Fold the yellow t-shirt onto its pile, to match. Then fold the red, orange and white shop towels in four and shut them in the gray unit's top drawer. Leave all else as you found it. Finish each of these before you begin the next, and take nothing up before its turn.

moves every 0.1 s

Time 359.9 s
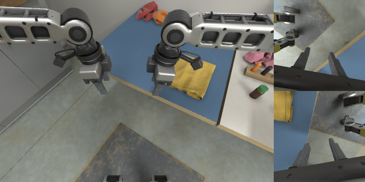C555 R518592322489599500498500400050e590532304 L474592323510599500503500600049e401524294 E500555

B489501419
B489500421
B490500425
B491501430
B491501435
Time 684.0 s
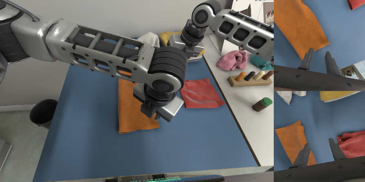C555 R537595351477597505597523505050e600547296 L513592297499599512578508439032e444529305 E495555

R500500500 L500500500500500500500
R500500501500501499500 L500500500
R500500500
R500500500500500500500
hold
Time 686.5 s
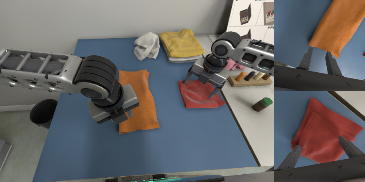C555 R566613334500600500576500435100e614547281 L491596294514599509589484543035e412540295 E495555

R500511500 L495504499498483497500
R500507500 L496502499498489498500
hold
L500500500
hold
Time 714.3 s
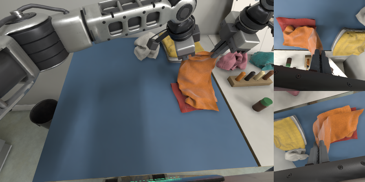C555 R570578347484596522507524403003e621533276 L545578345539589525493476597003e457534304 E495555

R501510510 L498510510501500500500
R501508508502500500500 L499508508
R501508507 L498507508501500500500
R501506505
L499502502
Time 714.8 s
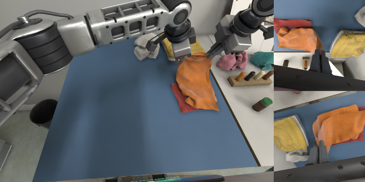C555 R569581350484596524507526404003e620535278 L545581348539588526493475597003e458536303 E495555

hold
hold
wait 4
R502491491 L499490491
R502481482 L500481482
R502476477 L500475477
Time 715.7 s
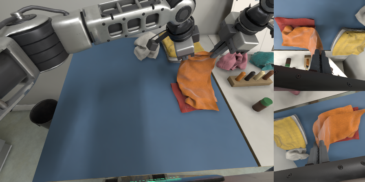C555 R570576345484596525507526404003e622533276 L545577344539588526493474596003e457534304 E495555

R502476477499500499500 L500476477499500500500e493484503
R502477477498500499500 L500477477e493486502
R502476477 L499476477e496486502
R502475475499500500500 L500474476499500500500
R502474474498500500500 L500473475498500500500
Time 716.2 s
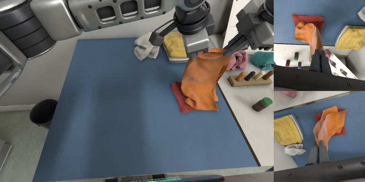C555 R570563333484596523507524403003e625529269 L545564331540588525493476597003e454527305 E495555

R502472474 L500472474498500501500
R502472474498501499500 L499472474498501501500
R502472474498501499500 L500472473498501500500
R502473475498500500500 L500473474498500500500
R502478477498500500500 L500478477498500501500
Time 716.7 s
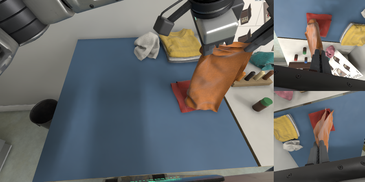C555 R570549320484597520507521403003e628524264 L546550318540589522493479598003e454520305 E495555

R502484480498500499500 L500483480
R501487482498500499500 L499486482498500502500
R501487482498500499500 L499487482
R501487482498500500500 L500486481498500502500
R501488482498500500500 L500487481498500502500
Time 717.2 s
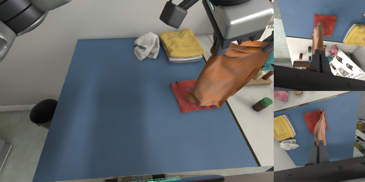C555 R571542310484597517507518402003e628523261 L546542309537591519494482598003e457515304 E495555

R502492485498500499500 L500492484498500501500
R502498487498500499500 L500498487
R501501488498500500500 L500501488498500500500
R502501488498500500500 L500501488
R502501488498500499500 L500501487498500500500
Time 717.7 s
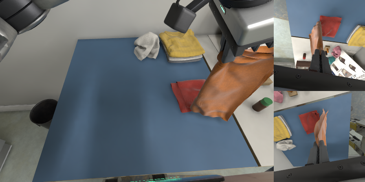C555 R571541303484598514507515401003e629522257 L546541302537591517493485599003e458514303 E495555

R501502488 L500502488
R501504492 L500504492
R501506495499500500500 L500505495
R501507498 L500506497
R501507498 L500507498
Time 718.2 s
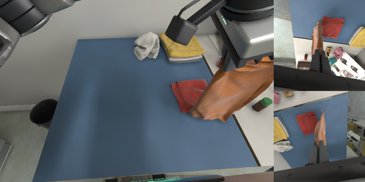C555 R571543300485598513507514401003e630521253 L546544299537592516493486599003e459515303 E495555

R501507498 L499507498
R501507499 L499507499
R501509505501500500500 L499510505
R500512512502500500500 L499512511502500499500
R500514516502500499500 L498513515e490506502
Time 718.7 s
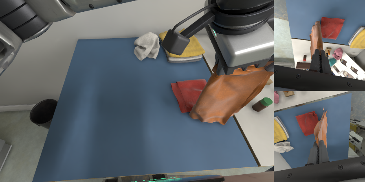C555 R571548303484598514507516401003e630521251 L546549301538591517493484598003e457518304 E495555

R500513516503500499500 L497513516502501499500e490506502
R500513516503500500500 L498513517503501499500e493505501
R500514516503500500500e499504505 L498514516503500499500
R500516520e498504509 L497516520502500499500
R499517524502501500500e498502512 L497517524502500500500
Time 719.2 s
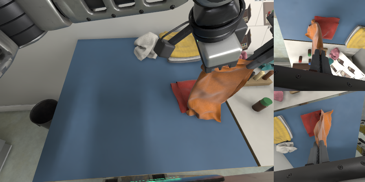C555 R570556312484597518508519402003e630523255 L545557311540589520493481598003e453521305 E495555

R499519525502501499500e497506515 L497519525502500501500
R500519526502500499500e497507514 L497518526502500500500
R499519526502500500500e497506515 L497519526502500500500
R499519526502500500500 L497519526502500500500
R500519526503500499500 L497519525502500501500
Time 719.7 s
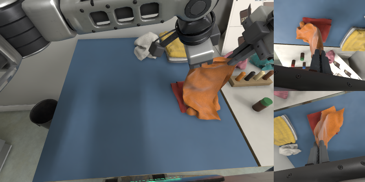C555 R569566326484596521507522403003e628526262 L545566324540589523493478597003e452527305 E495555

R500519525 L497518525502500500500
R500516524503501500500 L497516524503501500500
R500514523 L497514524503500500500
R500512523503500499500 L497512523503500500500
R500512523503500499500 L497512523503500500500
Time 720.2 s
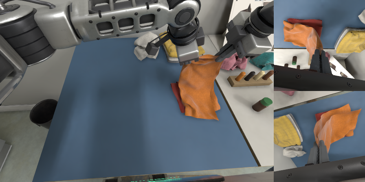C555 R568573338484595525507527404003e625530270 L544574336540588527493473596003e452531305 E495555

R500512523503500500500 L497512523503500500500
R500513523503500500500 L497512522
R500513523 L497512522502500500500
R500512522503501499500 L497512522503500500500
R500509519 L497510519503500500500
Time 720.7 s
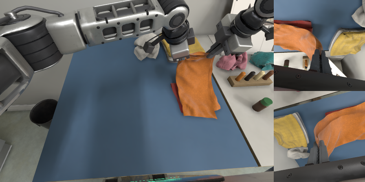C555 R567579349484594529507531405003e621534276 L543580347540586530493470595003e453534304 E495555

R501507515502500499500 L498506516
R501505514502500500500 L498505514502500500500
R501505514502500500500 L498504514502500500500
R501505513502501500500 L497505514502500501500
R501505512502501499500 L497504513502500501500
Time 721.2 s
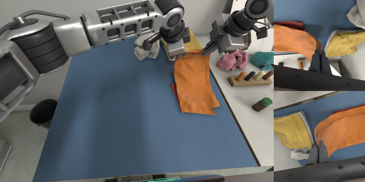C555 R567582356483593532507533406003e619536280 L542583355540586533494467594003e456536303 E495555

R501503508 L498503508
L499501504501500500500
L499500501
hold
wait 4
R502501504501498499500 L499500501499498499500
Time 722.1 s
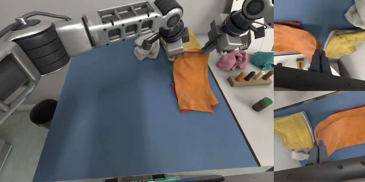C555 R567582357484593533507534406003e618536281 L542583356540585534494466594003e456536303 E495555

R502501507501495498500 L500501501499496499500
R502501508502495498500 L500501502499495499500
R502500508502495498500 L500501501498495498500
R502501508502495498500 L500500501498495498500
R502501508502495497500 L500501501498495498500
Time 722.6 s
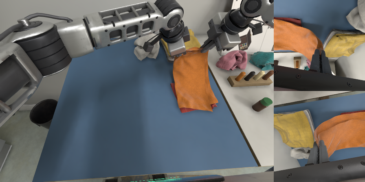C555 R567583361483593533516536408003e616537283 L543583356541585534485469594003e457537303 E495555

R502501509502495497500 L500501502498495498500
R502500509501495497500 L500500502498495498500
R502500508501495498500 L500500502499495499500
R502501507502495498500 L500500501499495499500
R502501505e499497502
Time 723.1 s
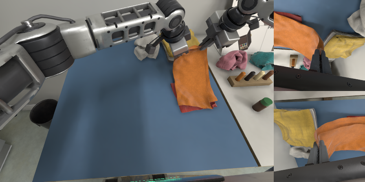C555 R567583365483592534526538411003e615537285 L544583357540584535476473593003e458537303 E495555

L499500500
hold
hold
hold
hold
R504501494500502499500 L499500496500502501500
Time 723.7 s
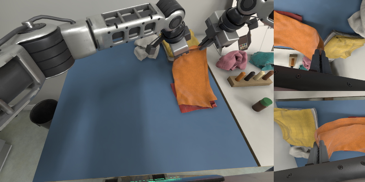C555 R567583365483592534527538411003e615537285 L544584357540584535475473593003e458538303 E495555

R505501487499504500500 L500501492501503502500
R505501483498506501500 L500501490501504503500
R505501483498506502500 L500501490501505503500
R504502483498505502500 L500501491501505503500
R504503483499505501500 L500502491502504503500e497497501
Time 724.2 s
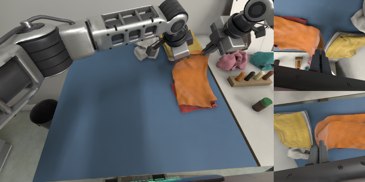C555 R569584356483593533518536408003e619536280 L544584352539586534484470594003e458538303 E495555

R504506483500505501500 L501506489503504503500e497497501
R504510483501504501500 L501510487503503503500
R504513483501504502500 L502513486504503503500
R504514483501504502500 L502514486504503504500
R504514483502504501500 L502513486504503504500
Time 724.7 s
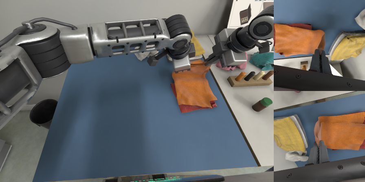C555 R570589348483592536510538408003e623535272 L545590345536585537491463593003e457538303 E495555

R504514482502504501500 L502513485503503503500
R503514482502503501500 L501514485504502503500
R503514483503502501500 L501514485504501503500
R503515484504502501500 L502514484504501502500
R503515483504502501500 L502514484504501502500
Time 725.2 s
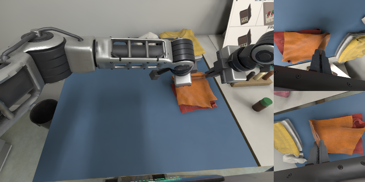C555 R571597339483589542505543410003e627533263 L547597337534584542496456590003e457541302 E495555

R503515483504502501500 L501514484505500503500
R503514483504501501500 L501514485505500503500
R503513484503501501500 L501513485504500502500
R502511485503501500500 L501511486504500502500
R502511486504501500500 L501510487504500502500
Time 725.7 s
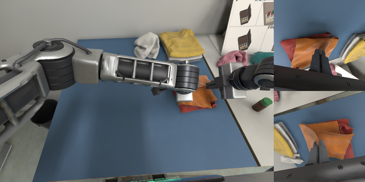C555 R572603330483586548503549413003e629531256 L547604329530582549498449586003e460545301 E495555

R502512485504501500500 L501511487504500503500
R503511486504501501500 L501511487504500503500
R502510487503501501500 L501510487504500502500
R501506492502501500500 L500506492
R501503497 Le502499500
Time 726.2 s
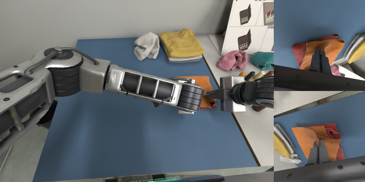C555 R573608324482583553501554416003e630529252 L548608324528580554499444583003e463548299 E495555

L500500500
R501500500500500500500
hold
hold
R501501496503500500500 L499502496502499501500
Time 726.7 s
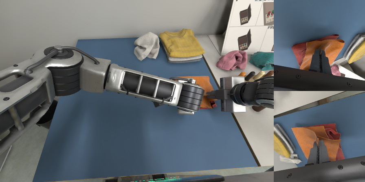C555 R573608324482583553501554416003e630529252 L548609324528580554499444583003e463547299 E495555

R501503491505500500500 L500503492505499502500
R501504488506500500500 L500503488506498503500
R501503489506500500500 L500502489505498503500
R500501493 L499502494503499502500
hold
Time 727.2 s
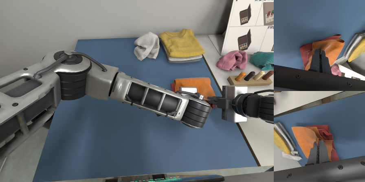C555 R573609320481578560501561421003e631527250 L548610319524576561500438578003e466549298 E495555

hold
L500500500
R501500501500500500510 L500500500500500500510
R501499502500500500507 L500499501500500500506
R500498503500500500507 L500497503500500500507
R499497503 L500496504
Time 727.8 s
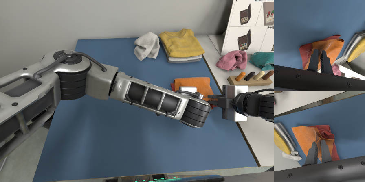C555 R573609320482578560501561421018e631527250 L548609320524576561500438578008e466549298 E495555

R499497502 L500497503500500500511
R499497498 L500497498
R500497494500500500503 L501497493
R501498491 L501497491
R501498490 L501498490500500500503
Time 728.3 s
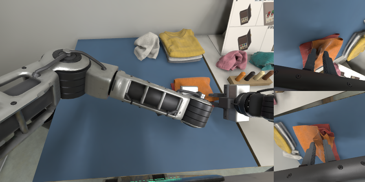C555 R573607319482578560501561421021e631525248 L548608318524576561500438578019e466548298 E495555

R500498490 L501498490
R501497490500500500503 L500497490e503498500
R500491491497500500500 L500491490498500500500e501494502
R499485491495500500500 L499485490495500500504e496492504
R497482490493500499500 L498482490493500499500e494490505
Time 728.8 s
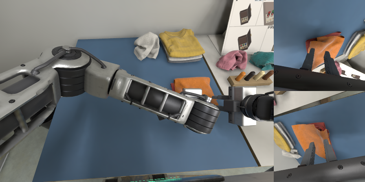C555 R573603313482580557501558418024e631520245 L548604313524578558500440580026e467546299 E495555

R497482491493500499504 L496483492492500499500e492491505
R496484497492499501500 L487484502493499501500e485492506
R495485504491497502500 L477486512494497502504
R495486508490497503500 L472487517495496502500
R494486508491497504504 L472487518495497502500
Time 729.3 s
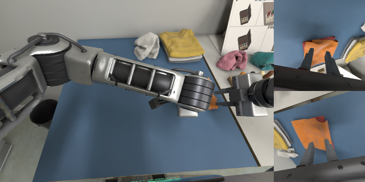C555 R571595313479588543503545411028e631518244 L540596315521585549497450587030e458542302 E495555

R494486507491496503500 L473487517495497502500
R494485507491496503500 L473487517495497502504
R494485507490497503500 L472487517495497502500
R495486506491497503500 L474488517495497502500
R496492504494498502500 L484492510
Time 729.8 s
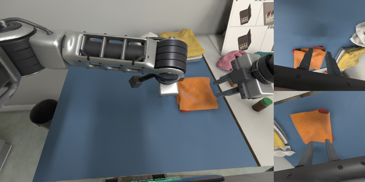C555 R568587317472592526507529405032e631522249 L525589324516589542494459591034e444537304 E495555

R498497501498499501503
R500500500 L500500500
hold
hold
hold
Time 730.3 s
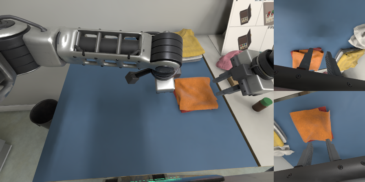C555 R568586317471592524507528404035e631523250 L524588325515590541494459591034e443537304 E495555

R492501512501499498500 L483498501498501497500
R484501524502498496503 L466497502496502493500
R479501530502497496500 L457497504496502492500e443499490
R480501530503497496500e486524537 L458496503496503492500
R481502529503498495500e483522537 L459495502496503492500
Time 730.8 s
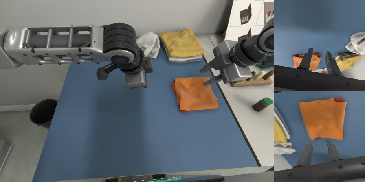C555 R559587330475593527513530406038e626535264 L506586326528590535493465594034e422537300 E495555

R480501530503498495500e481519536 L459495503495503492500
R479502529502497496500 L459496503495503492500
R480502530503497496503 L460496503496503492500
R480505532503497496500 L466497502496502491500
R479509535503496495500 L473498501496501491500
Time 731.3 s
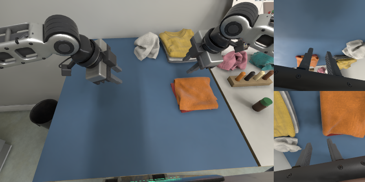C555 R549589346481594530521533408041e615544282 L486584328543586526493474596034e398537286 E495555

R479511536502496495500 L477498501496501491500
R479511536502496496500 L477498501497501490500
R479511536503496496500 L476498501497501490500
R479511536503496496503 L476498501496501491500
R479511536503496496500 L477498501496501491500
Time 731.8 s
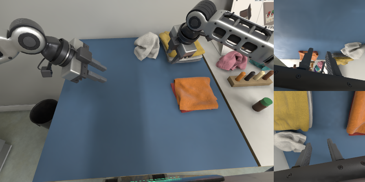C555 R537595366487594532530534411044e598549297 L473583328558579520491482598034e386538273 E495555

R479511536503495496500 L477498501496501490500
R479511536503495496500 L477497500496502490500
R480512535503496496500 L478497501497502491500
R486516529 L486499501498501494500
R493520522 L495500500
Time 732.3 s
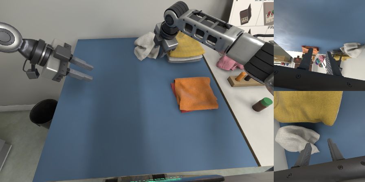C555 R528602383490594534538535415044e579550307 L463582328569571515491489599034e381539264 E495555

R497524517
R498524515
R498519511
R499513507
R500511504
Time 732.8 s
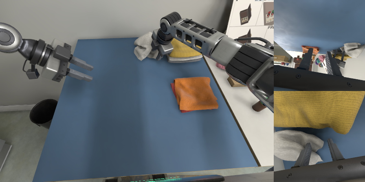C555 R527612389490593534538535415044e569552308 L463582328569571515491489599034e381539263 E495555

R500511503
R501507502
hold
hold
R500501500
hold
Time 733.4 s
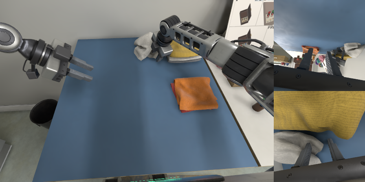C555 R527615389490593535538536415044e567553308 L463582328569571515491489599034e381539263 E495555

R499501500
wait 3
R499501500
hold
R498501500
hold
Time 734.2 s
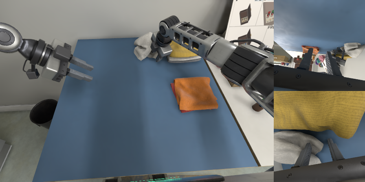C555 R526615389490593535538536415044e567553308 L463582328569571515491489599034e381540264 E495555

hold
hold
hold
R499501500500500500494
R499502500500500500488
R500502501
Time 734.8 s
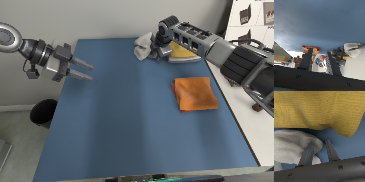C555 R526615389490593534538535415032e566553308 L463582328569571515491489599034e381540263 E495555

R501501501500500500494
R501501501
R500501501501500500494
R500501501
R500501501500500500493
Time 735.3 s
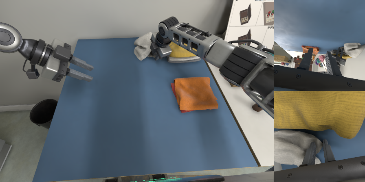C555 R526616390490593535538536415020e566553308 L463582328569571515491489599034e381539263 E495555

hold
R499501500500500500496
R500501500
R500502500
R500501501
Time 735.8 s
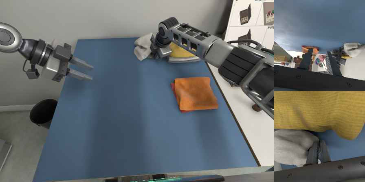C555 R526616390490593535538536415007e565553308 L463582328569571515491489599034e381539263 E495555

hold
hold
R500500500500500500495
hold
R500501500
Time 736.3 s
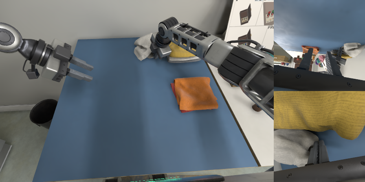C555 R526617390490593535538536415002e565553308 L463582328569571515491489599034e381539263 E495555

R500501500
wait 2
R496490494
R491479487
R489473484
R490475486e514490501
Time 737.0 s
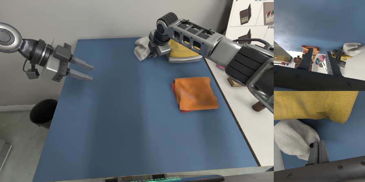C555 R523609386490593535538536415002e570552308 L463582328569571515491489599034e381540264 E495555

R494484491e508493501
hold
hold
hold
hold
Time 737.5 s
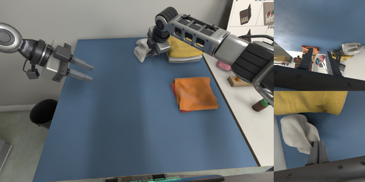C555 R521606383490593535538536415002e572551308 L463582328569571515491489599034e381540263 E495555

R491496492499501502500 L498499500500500498500
R482492484499501504500 L496499500499500495500
R478489480499501504500 L494499500499500494500
R479489480499501504500 L495499500499500494500
R478490481499502504500 L496498500499500494500
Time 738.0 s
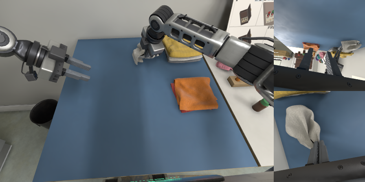C555 R512601375485593534534537414002e573552307 L461581328575565514490491599034e380541261 E495555

R479491480498502504500 L495499500499500494500
R478490480498501505500 L495499500499500495500
R479489480499501505500 L495499500499500495500
R483483480499502504500 L496498501499500494500
R487476480499502504500 L496498501499501493500
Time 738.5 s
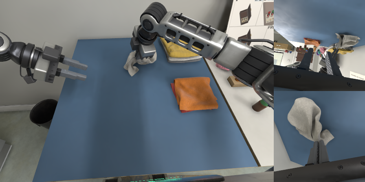C555 R502594364479592532529538412002e573553307 L459580328582556512489494599034e380542259 E495555

R489472481499502505500 L496497501499501493500
R490472480499502505500 L496497501499501493500
R490472480499502504500 L495497501499500493500
R489472480500502504500e502491503 L495497501500500492500
R489473481500502505500 L495497501500501492500
